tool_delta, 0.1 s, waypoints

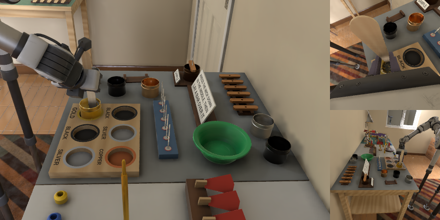R -194 431 711, 9 68 72, 99 0 -13, 23. Base. Camera 529, 3 57 82, 100 -5 0

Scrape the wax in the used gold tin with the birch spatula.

R500492503506497495477 B500500500
